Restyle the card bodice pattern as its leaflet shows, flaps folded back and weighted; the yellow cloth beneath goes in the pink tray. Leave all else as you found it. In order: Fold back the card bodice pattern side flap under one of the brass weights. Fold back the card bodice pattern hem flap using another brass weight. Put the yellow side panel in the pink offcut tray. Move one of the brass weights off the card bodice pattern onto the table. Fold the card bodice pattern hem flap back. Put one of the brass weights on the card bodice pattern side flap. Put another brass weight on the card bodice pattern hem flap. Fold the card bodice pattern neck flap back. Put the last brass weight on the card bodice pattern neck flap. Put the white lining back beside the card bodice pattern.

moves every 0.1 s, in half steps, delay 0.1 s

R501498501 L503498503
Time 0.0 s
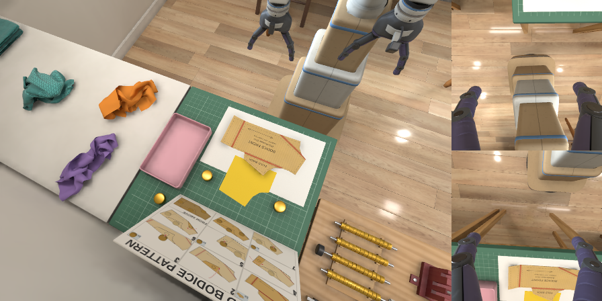C569 R528642393500600500592500460126t500426646i500574647e551603454 L592624360500600500408500540126t500575646i500426647e639535349

B502498501
B508491504
B515483507
L496498498 B522474510
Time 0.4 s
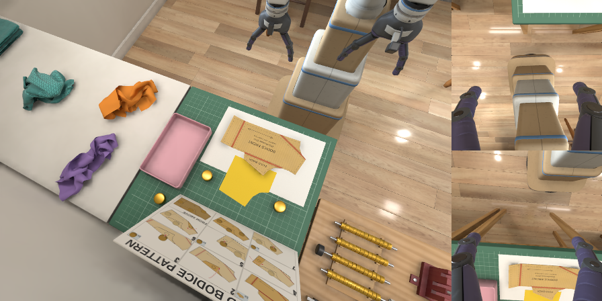C569 R527642391500600500592500461126t500426646i500574647e549603453 L591624359500600500408500540126t500575646i500426647e638535349

L494498500 B529467513
R497498503 B535460516
B540456518
B544452520
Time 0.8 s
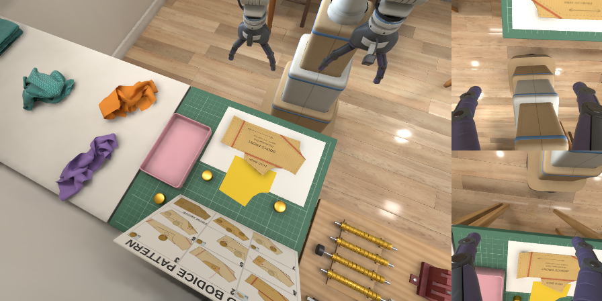C569 R510642381500600500593500464126t500426646i500574647e532603445 L575624351500600500407500536126t500575646i500426647e625535344

B544451520
B544451520
B543452520
B540455518
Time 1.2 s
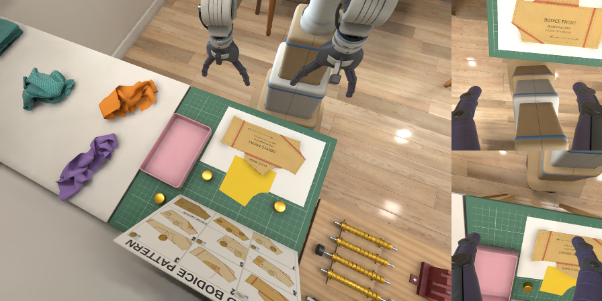C569 R487642366500600500595500470126t500426646i500574647e506603432 L554624340500600500405500530126t500575646i500426647e605535336

B535461516
B530467514
B522475510
B514483507
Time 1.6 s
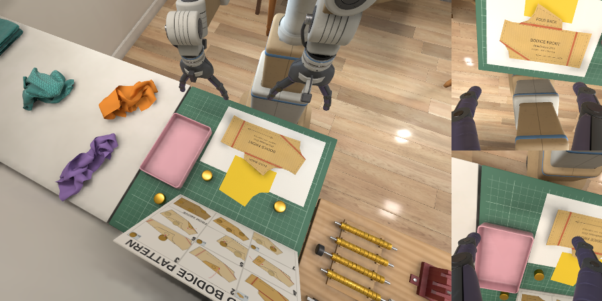C569 R470643353500600500597500474126t500426646i500574647e483603418 L538625330500600500403500526126t500575646i500426647e587534327

hold
hold
hold
hold
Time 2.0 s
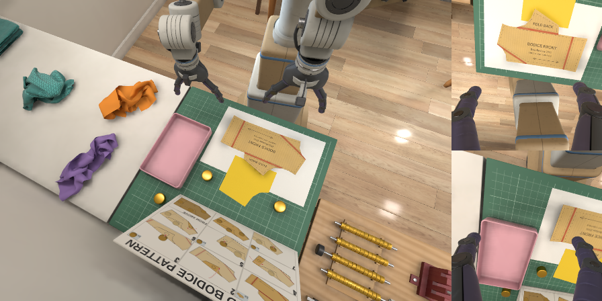C569 R469642352500600500597500475126t500426646i500574647e481603416 L537624330500600500403500525126t500575646i500426647e585534326

hold
hold
hold
hold
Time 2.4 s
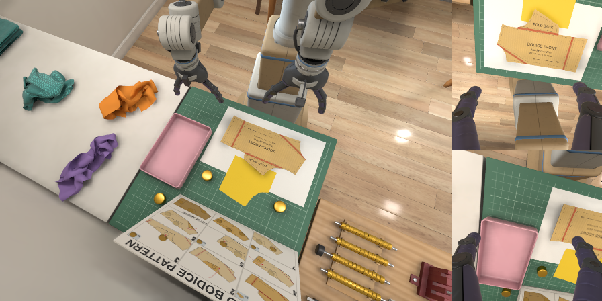C569 R468642352500600500597500475126t500426646i500574647e481603416 L536624329500600500403500525126t500575646i500426647e585535326

hold
hold
hold
R502496499
R503492491497498502500
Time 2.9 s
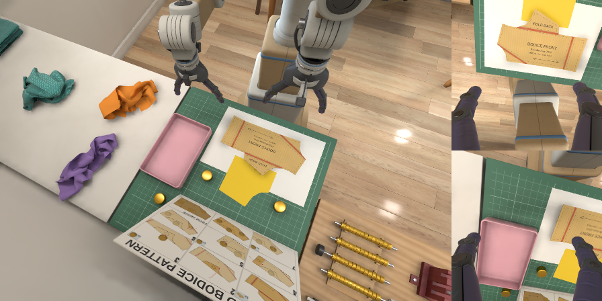C569 R468642352500600500597500475126t500426646i500574647e481603416 L536624329500600500403500525126t500575646i500426647e585535326

R506484469490496507500
R509474446482494512500
R518462423472490516500
R528450406465486516500
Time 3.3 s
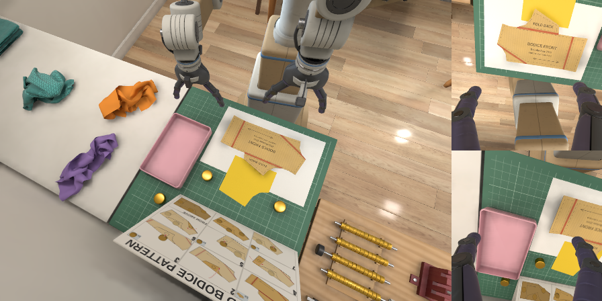C569 R469640345495600493597503477126t500426646i500574647e479602413 L536624329500600500403500525126t500575646i500426647e585535326

R539440394459484518500
R556432390455480519500
R573428390451474516500
R586432403450468512500
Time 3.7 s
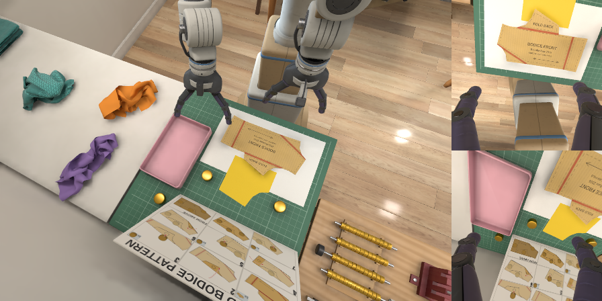C569 R478626320484591462598513488126t500426646i500574647e468598401 L536624329500600500403500525126t500575646i500426647e585535326

R597442422452464508500
R603460445457462505500e445458448
R598482467467460501500e442450447
R582506493478460496500e442444454
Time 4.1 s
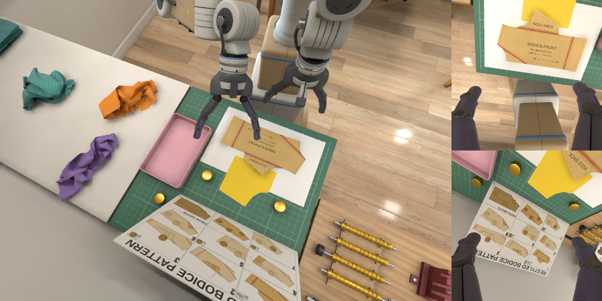C569 R495617305489575435598519505126t500426646i500574647e460591392 L537624329500600500403500525126t500575646i500426647e585535326

R561526514490464492500e441442463
R534544532500472490500e440438468
R505560547511478488500e440432473
R473568557521486488500e442428479
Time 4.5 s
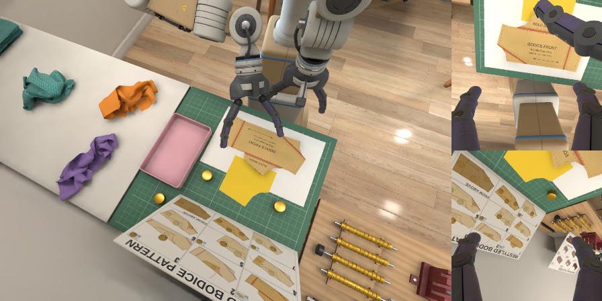C569 R509623307509569428595516528126t500426646i500574647e444575382 L536624329500600500403500525126t500575646i500426647e585535326

R447570565528496491500e447430485
R428568568533504495500e453434491
R417560566534510496500e461440495
R416548562532514498500e466444496
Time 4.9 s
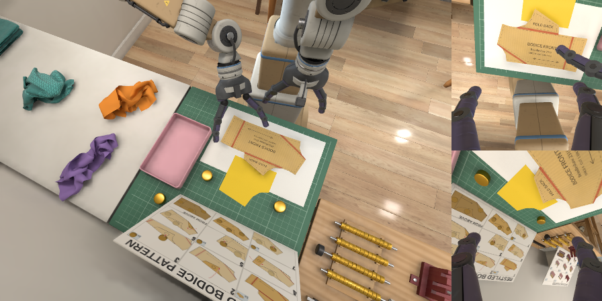C569 R497638320514580442595505530126t500426646i500574647e434562381 L536624329500600500403500525126t500575646i500426647e585534326

R423538557529516500500e473454499
R436528548523514501500e481466501
R454516536517512500500e487474499
R471508522511508502500e493484497
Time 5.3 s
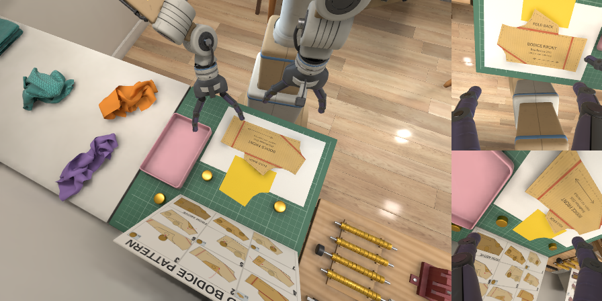C569 R481646331509589455598500520126t500426646i500574647e429554381 L536624329500600500403500525126t500575646i500426647e585535326

R490502510e501494497
Re502496496
hold
R504496502500500500500
